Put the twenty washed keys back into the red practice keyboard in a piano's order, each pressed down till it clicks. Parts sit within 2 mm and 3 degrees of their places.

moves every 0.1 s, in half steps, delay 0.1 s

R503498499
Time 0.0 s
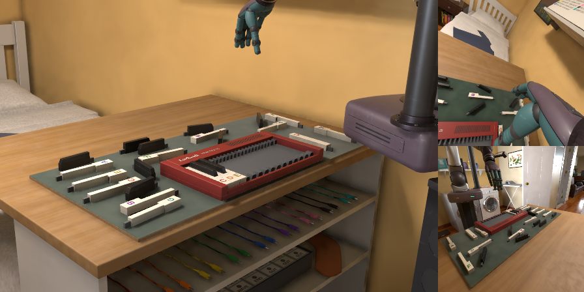C518 R520549604500600500463500593096t515488623i521606624m504606625r487607622l472604602e600453543

hold
Ri501500500r500489501l500498501
Ri502500500m501500500r500458494l502476507
Rm502500500r502437467l506446496
Rm502500500r503449447l507439468
Ri501500500r502476456l505461455
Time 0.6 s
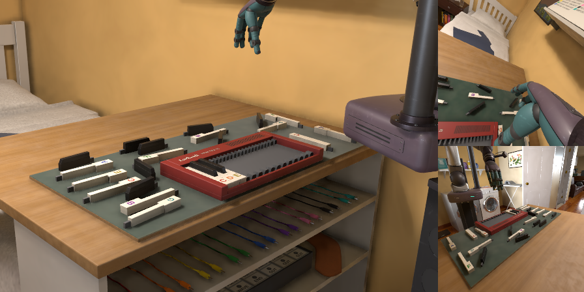C518 R520549605500600500463500593096t515488623i523605624m505606625r488563614l474577609e600453543

Rr501496479l501489465
Rl500501483
Rr500500498
Rr500501496l501500497 B500501505
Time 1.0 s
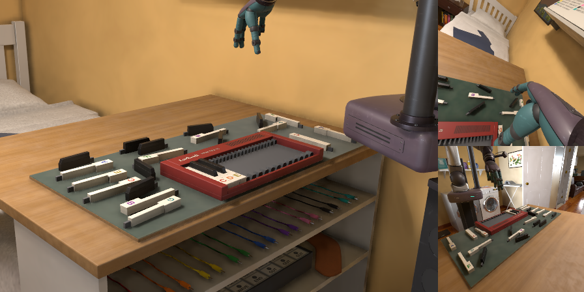C518 R520549605500600500463500593096t515488623i524605624m506606625r490539570l478539563e600453543

B499503516
Rr500500498 B498505532
Rr500500499 B496507546
B495509557
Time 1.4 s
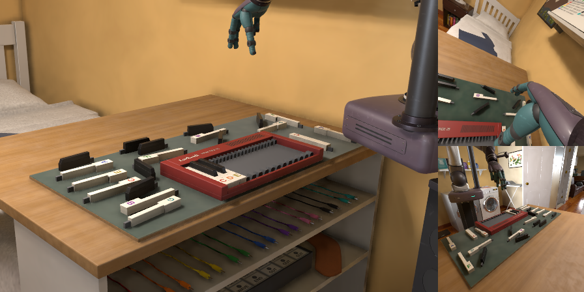C518 R514549599500600500458500591096t515488623i524605624m506606625r490540567l479539560e598453541

B495510565
B495510569
B495510568
B496510563
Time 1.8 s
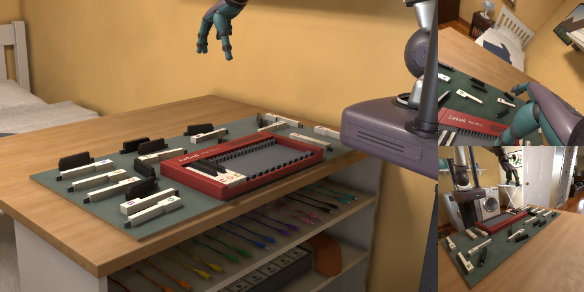C518 R496549573500600500442500581096t515488623i524605624m506606625r490540566l479539560e589453532

B496509554
B497507542
B498504528
B499501512
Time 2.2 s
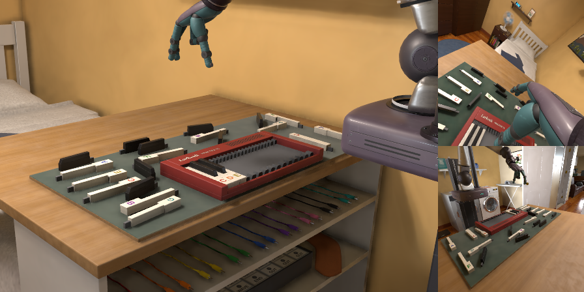C518 R484549548500600500429500571096t515488623i524605624m506606625r490540566l479539560e583453523

hold
hold
hold
hold
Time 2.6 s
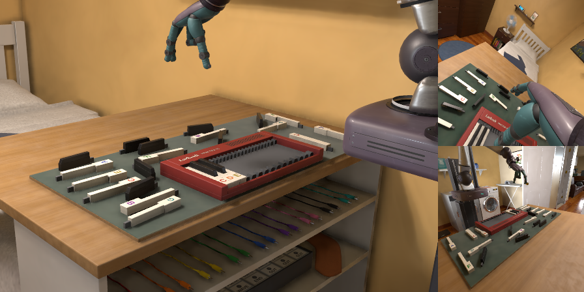C518 R484548545500600500428500569096t515488623i524605624m506606625r490540566l479539560e583453522

hold
hold
R503502505t500504501i500494501m500495500
R498512513500502500500t500512501i500485501m500488500
R493534535500504500500t500511501i500486501m500488500
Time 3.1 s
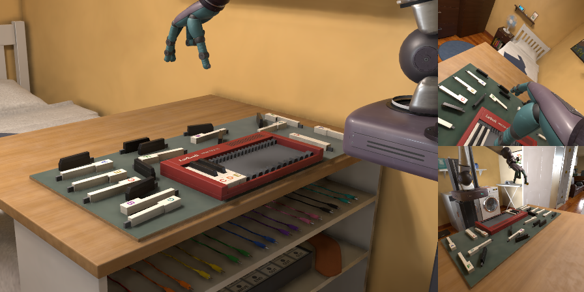C518 R483549545500600500428500569096t515489623i524604625m506605625r490540566l479539560e582453522

R485562560500506500500t500513500i500489500m500488500
R476600596500510500500t500512500i500489500m500488500
R469632623500512500500t500513500i500489500m500488500
R465656637501514502500t500513500i500489500m500488500
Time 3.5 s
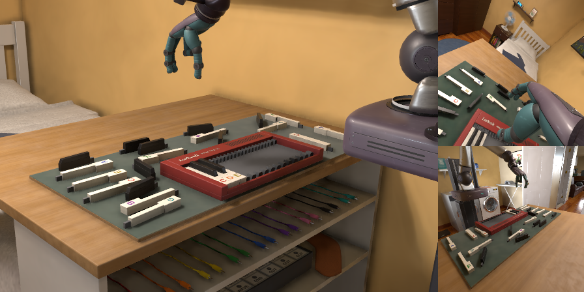C518 R481558554501600500430500571069t515504624i524587626m506589625r490540566l479539560e575456527

R465668637501512502500t500511500i500488500m500488500
R473658619501510502500t500510500i500488500m500488500
R479638594501508502500t500509500i500494500m500488500e401592538
R489600560501506502500t500509500i500495500m500495500e428572520
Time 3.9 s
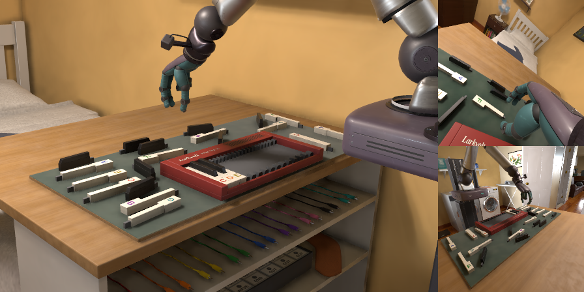C518 R474585576501600499435501576039t515519624i524571626m506574625r490540566l479539560e554470537

R494568534t500503500m500496500e449550505
R498540513t500503500e466530494
R500526504t500503499i500497499m500496499r500500499l500500499e476520491
R501524502t500500499i500499500m500499500r500500499e479520489
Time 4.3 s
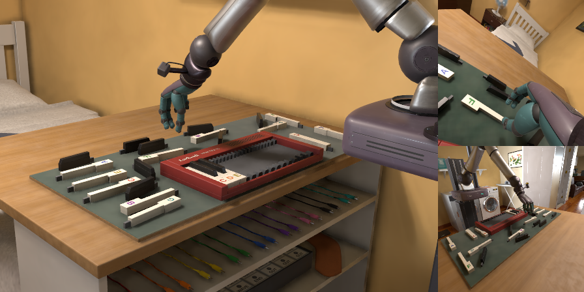C518 R472599584501600499437501578026t515526624i524567626m506567626r490540566l479539560e544480539

R503530501t500501500r500501500e477522488
R503530501i500501500r500500501e476524487
R503528501l500500501e476522487
R503522501e481518488
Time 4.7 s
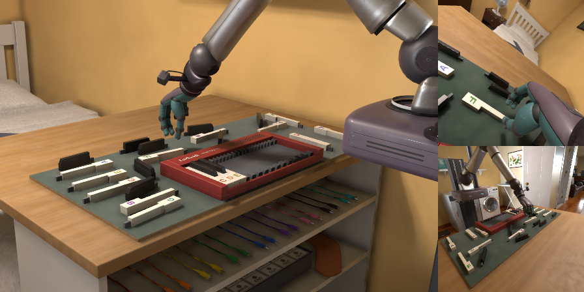C518 R472604584500600500437500578024t515527624i524566626m506566625r490540566l479539559e540483537

Re487512494
R502506499
Rr500500499
hold
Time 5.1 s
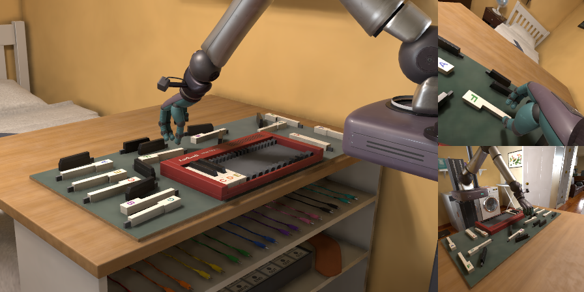C518 R472607584500600500437500578023t515528624i524566625m506566625r490540567l479539560e538485536

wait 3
R504498500
R507496500
hold
hold
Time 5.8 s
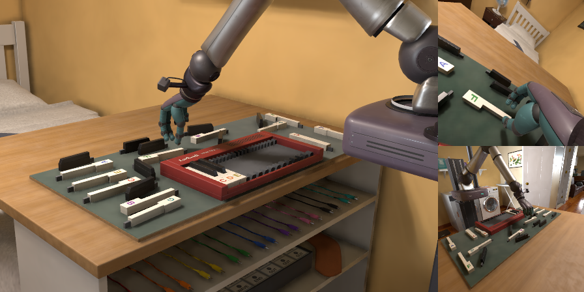C518 R473607584500600500437500578023t515528624i524566625m506566625r490540566l479539560e538485535

hold
R497508495
R489520490
R487532487
R488536488e469534479
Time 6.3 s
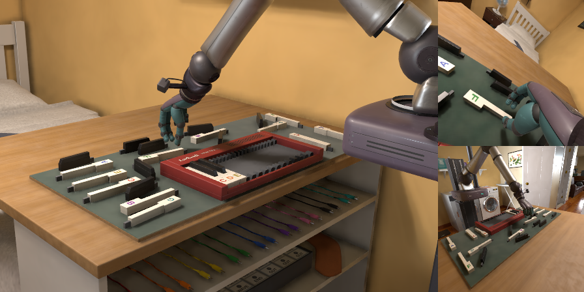C518 R472608583500600500437500578023t515528624i524566625m506566625r490540566l479539560e537486535

R493534492501500502500e471532478
R498528497t500505500i500495500m500495500e476528479
R500520500e484520484
R502512499i500495500m500495500e489514490
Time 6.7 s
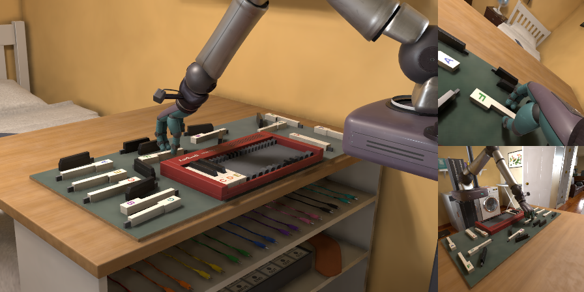C518 R470614582500600500437500578022t515528624i524565625m506565626r490540566l479539560e532491531

R502506499t500504500i500495500m500495500e494508494
Rt500504500i500495500m500495500e496504498
Rt500504500i500495500m500494500
Rt500501500i500498500m500499499
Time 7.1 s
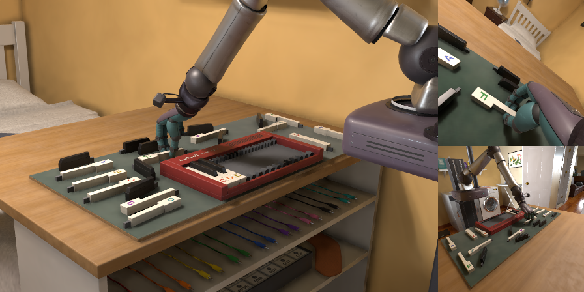C518 R470616582500600500437500578010t515533625i524559626m506559626r490540566l479539560e531493530

Rt500505498i499498499m500497498l500500499
Rt501511496i499496498m500495497r500500497l501500497
Rt501514495i499494497m500493497
Ri499494498r500500497
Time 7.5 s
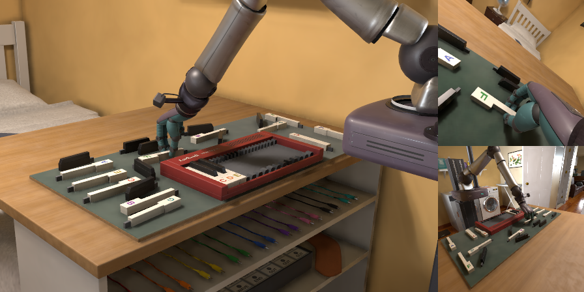C518 R470616582500600500437500578008t515535624i524558625m506558625r490540564l479539558e531493530

Rt501512496r500500497l501500497
hold
R503492501r500500497
R503480501r500500497l500500498
R504454500
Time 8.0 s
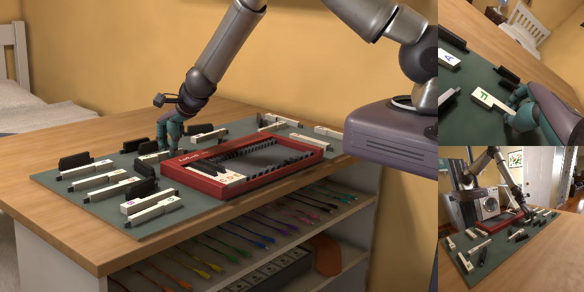C518 R470616582500600500437500578008t515535624i524558625m507558625r490540561l479539555e531493530

R505422497498498501500r500501498l500500498
R513412490500488500500
R524424481500472500500
R532450472500458500500r499501499l500501499
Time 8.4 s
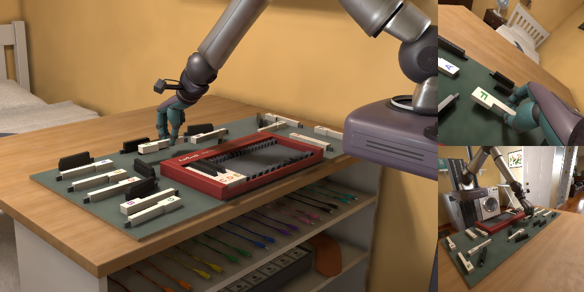C518 R470606582499600500436500577008t515535624i524558625m507558625r491540558l479539553e538484535

R538476466500452500500
R540492465499450498500e488490426
R538496463500448500500r500501499l500501499e487498440
R547496458498438501500e502492473
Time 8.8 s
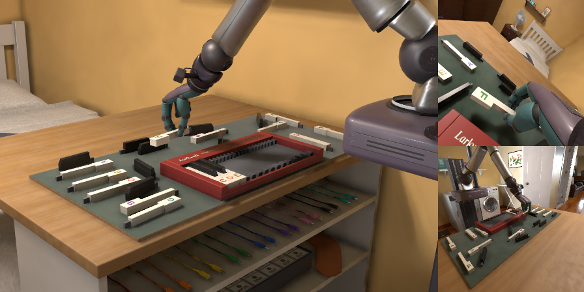C518 R476600576500600500418500558008t515535624i524558625m507558625r490541557l479540552e541478527

R562498447498420501500
R574498433500402500500r500501499l500501500
R581498426500392500500
R582498423498390501500
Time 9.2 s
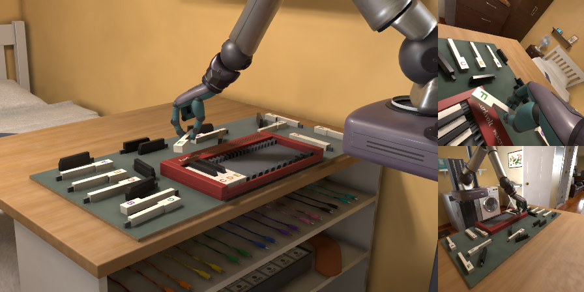C518 R484600568500600500402500518008t515535624i524558625m507558625r490542556l478541551e542476524

R581500426497392499500
R576500432497400499500
R567502441499412498500
R554508454499430498500
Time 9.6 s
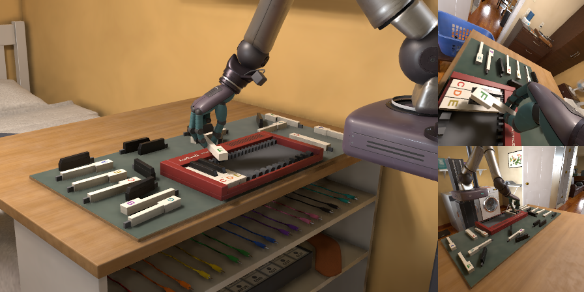C518 R497599556499600501410500457008t515535624i524558625m507558625r490543556l478542551e545475528

R537518469499450498500
R523526479497470499500
R513530490e477526509
R507528496
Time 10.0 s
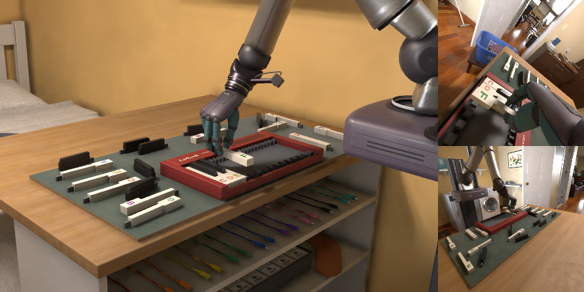C518 R504602549500600500429500430008t515535624i524558625m507558625r490543556l478542551e544476530

R504520500500498500500
R503512501
hold
hold
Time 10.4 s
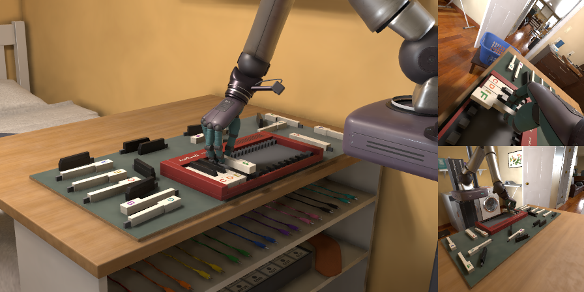C518 R505606549500600500430500428008t515535624i524558625m507558625r490543556l478542551e541479531

hold
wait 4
R498500504496498500500
R495500508493496500500
R493502509492496498500
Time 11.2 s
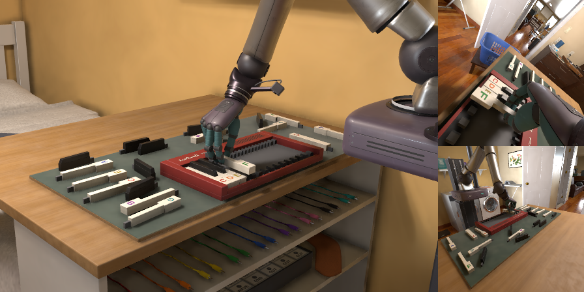C518 R504606549500600499431499428008t515535624i524558625m507558625r490543556l478542551e541480531

R497506507492498495500
R499506503
R503506501496500498500
R503504501
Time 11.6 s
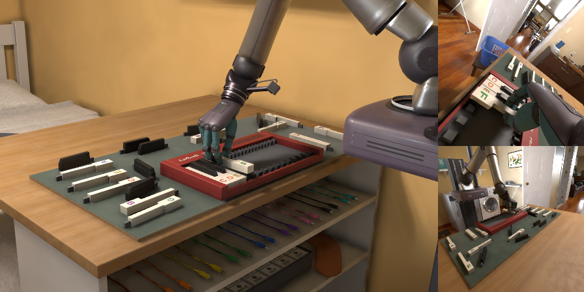C518 R504607550502600495432498427008t515535624i524558625m507557625r490543556l478542551e539482533

R502504499t501509498i499495499m499495498
R502504499501500502500t500503499i500498499m500499499
Rt500499500i500501500m500502500
Rt500498500i500504500m500505501
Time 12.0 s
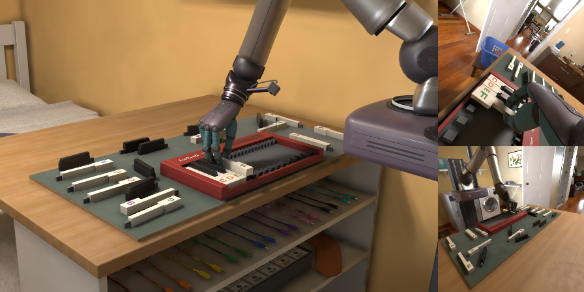C518 R504608550502600494432497427009t516533624i524557625m506556625r490543556l478542551e539483534

Rt500497499i500505500m500506501
hold
Rm501506502
Rm501507502
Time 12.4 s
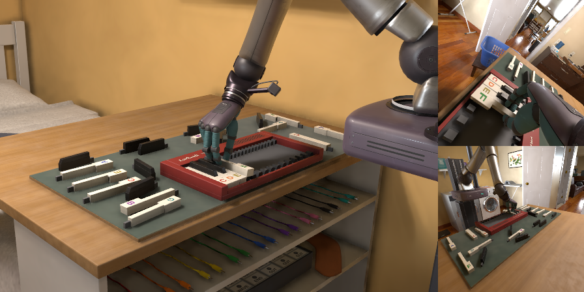C518 R504608550501600495432497427015t516530624i524562625m506557623r490543556l478542551e539483534

Rt500501500m501508502
Rm500509503
Rm500509503
Rm500510504
Rm501511504
hold
Rm501512504
hold
R496500493503500501500m500513504
R493500488505502501500
